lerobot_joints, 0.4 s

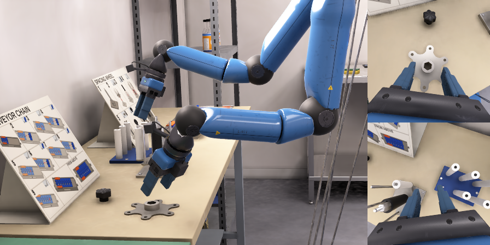R joints 1 30 80 14 -88 148, 684 -170 172, 35 24 -90, 55 -83 -1, 40. L joints 22 0 99 29 -78 126, 524 283 70, 50 -30 -81, -51 -86 0, 61. Torso joints 796. Base. Camera 145 1691 517, 20 -96 -19, -98 -20 -5
{"right_j1.pos": 0.9, "right_j2.pos": 29.9, "right_j3.pos": 79.5, "right_j4.pos": 14.4, "right_j5.pos": -88.3, "right_j6.pos": 148.0, "right_grip.pos": 42, "left_j1.pos": 22.2, "left_j2.pos": 0.3, "left_j3.pos": 98.9, "left_j4.pos": 28.7, "left_j5.pos": -77.6, "left_j6.pos": 126.2, "left_grip.pos": 64, "t1.pos": 795.6, "forward.pos": 0.0, "left.pos": 0.0, "turn_left.pos": 0.0}

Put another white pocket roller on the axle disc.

{"right_j1.pos": 6.7, "right_j2.pos": 32.6, "right_j3.pos": 72.2, "right_j4.pos": 9.3, "right_j5.pos": -84.1, "right_j6.pos": 156.6, "right_grip.pos": 42, "left_j1.pos": 22.2, "left_j2.pos": 0.3, "left_j3.pos": 98.9, "left_j4.pos": 28.7, "left_j5.pos": -77.6, "left_j6.pos": 126.2, "left_grip.pos": 64, "t1.pos": 795.6, "forward.pos": 0.1, "left.pos": 0.0, "turn_left.pos": 0.0}
